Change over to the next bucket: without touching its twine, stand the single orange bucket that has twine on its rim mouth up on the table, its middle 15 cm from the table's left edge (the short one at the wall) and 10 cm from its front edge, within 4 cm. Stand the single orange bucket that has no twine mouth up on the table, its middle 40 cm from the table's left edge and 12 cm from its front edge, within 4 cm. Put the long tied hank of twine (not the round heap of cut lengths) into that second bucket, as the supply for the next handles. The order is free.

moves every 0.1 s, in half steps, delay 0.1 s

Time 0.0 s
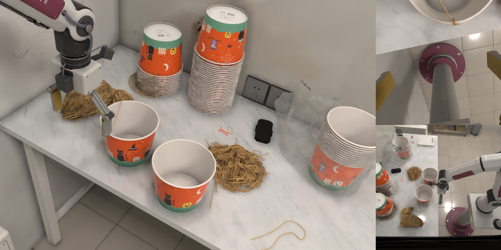C543 R450666418500600500588500452144

hold
R497500508503498497500
R493502521508496494500
R485506544516494490500
R479510567523490486500
R473516586530488482500
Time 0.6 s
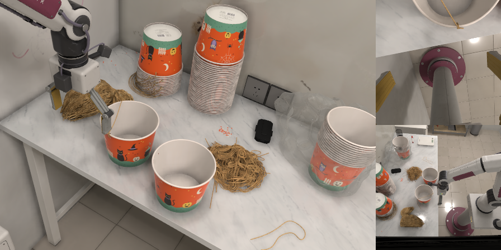C543 R449667423503600505589499454144

R469518599537486480500
R465522606540486480500
R463524610541486482500
R463526610540488483500
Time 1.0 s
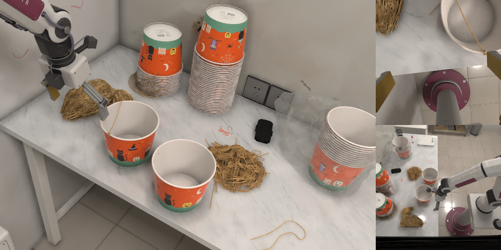C543 R444670439513596525592497461144

R462528609540488486500
R462530609538488487500
R462532609538490490500
R463532602537490491500
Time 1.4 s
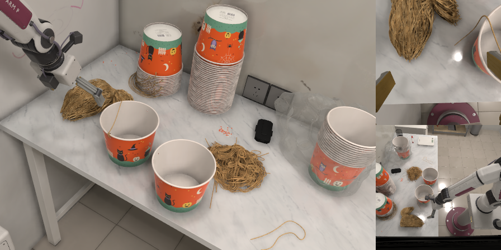C543 R438675457518587546594498467144

R465532592533492493500
R470526575528494494500
R479520555521496496500
R487512533
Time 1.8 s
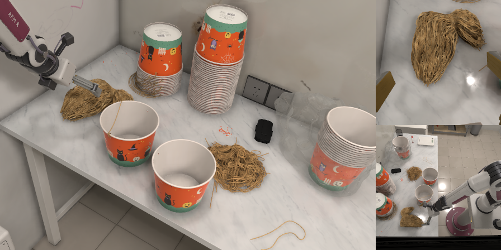C543 R432680472519577561596499470144

R494506517507498499500
hold
hold
hold
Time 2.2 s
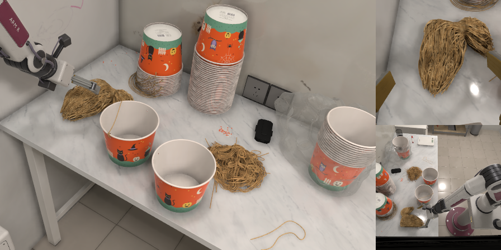C543 R431681475519574564596500471144

R500504500
R503516508
R507536518
R510562535
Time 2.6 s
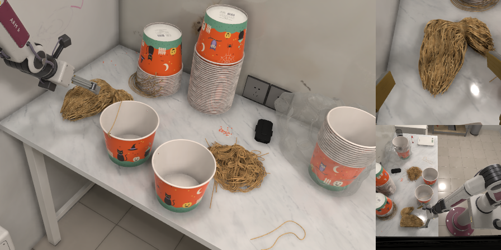C543 R431682475519574564596500472144

R513584547
R516594552
R516592552
R514580548
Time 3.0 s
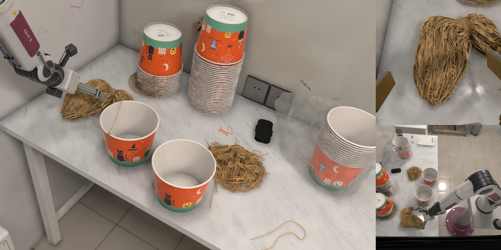C543 R433695483519574564596500472144

R513570544
R511556540
R510544533500500500460
R510526518500500500460
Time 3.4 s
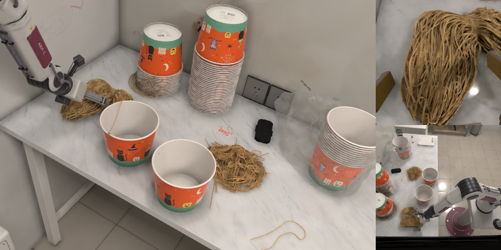C543 R435707490519574564596500472144

R510514507500502500460
R513504499
R511502497500502500460
R513500496500502500460
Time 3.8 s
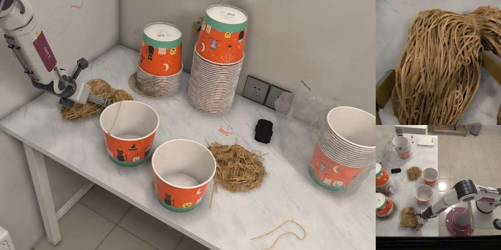C543 R437709492520574564596500471108

R510500496500502500460
R508500497500502500460
R504500499500500500460
R501500499500500500490
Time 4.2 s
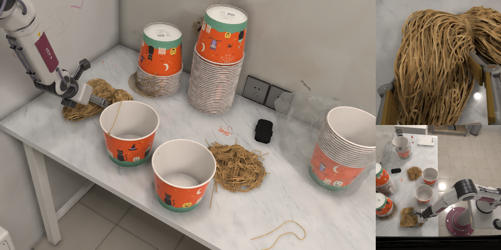C543 R439709491520574564595500470069

R500502500500500500490
hold
hold
hold
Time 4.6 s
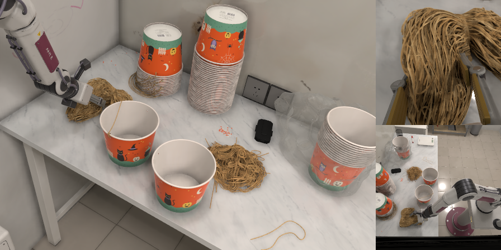C543 R439709491520574564595500470061

R500502500500500500494
hold
hold
R500482500
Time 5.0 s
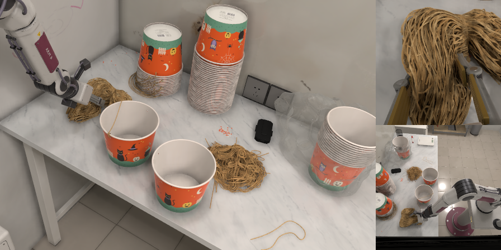C543 R439709491521574564595500470056

R500460500500500500490
R500424500500500500490
R503398500500500500490
R506374497500500500490
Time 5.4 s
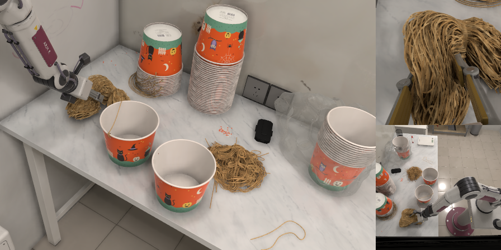C543 R439700491521574564595500470043

R510364496500502500490
R513360490500504500490
R520362483499504501490
R532372467497508503490
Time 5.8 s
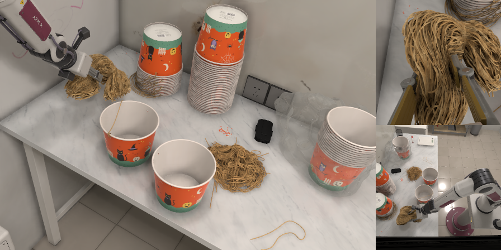C543 R441677490521574564595500468035

R551384449494510503490
R569412428490516504490
R582436412486520506490
R592462399483522509490
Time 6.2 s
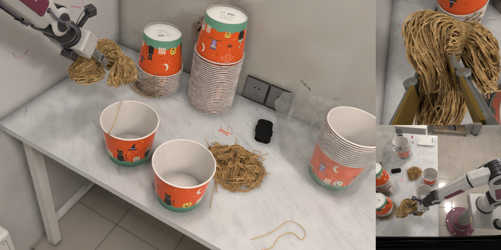C543 R451661480524578558592500461031

R596476395482524507490
R596486392482526510490
R594490391482526510490
R593490389482528510500
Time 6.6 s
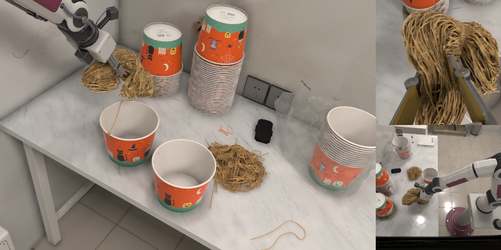C543 R466657462527584547586501449029

R592492388480526511500
R590496387480528511500
R590498387480528514500
R589500385479530516500
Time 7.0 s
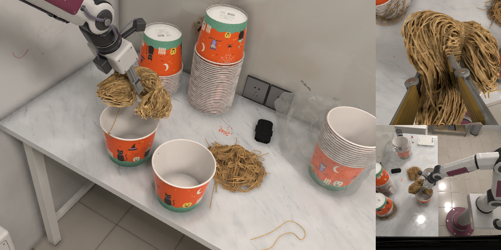C543 R481656444527590533577501436029

R589504385479530518500
R586506385479530518500
R583510385480528520500
R578512391482528518500
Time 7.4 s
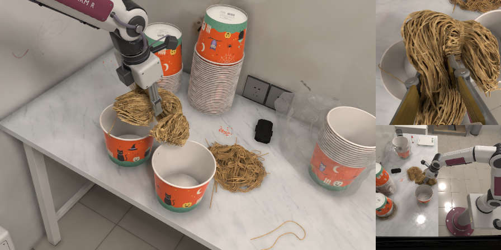C543 R496657425521596519565501424029

R572514399484526518500
R558514419487520516500
R542510441492514511500
R524506467494508506500
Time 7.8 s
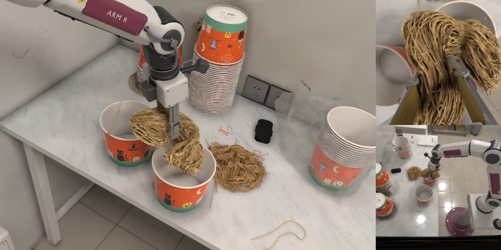C543 R506659410512599509555501416029

hold
hold
hold
hold
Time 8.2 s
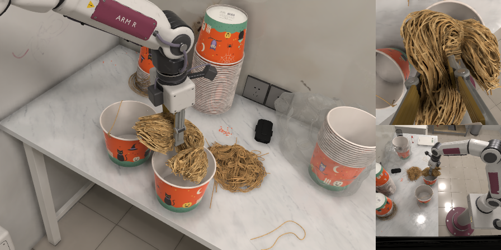C543 R508659408512599507553500415029

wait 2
R500518500503500506500
R500538500507500510500
R501562501511500517500
R504570501517500520500
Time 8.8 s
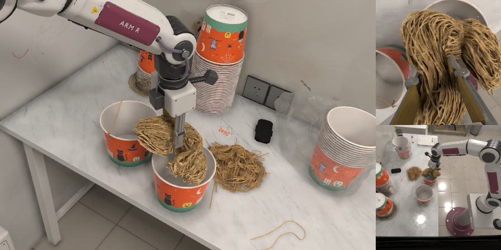C543 R508664408507599510553505415029

R507570501526500523500
R510564501534502523500
R513558501538502521500
R516554501538504518500
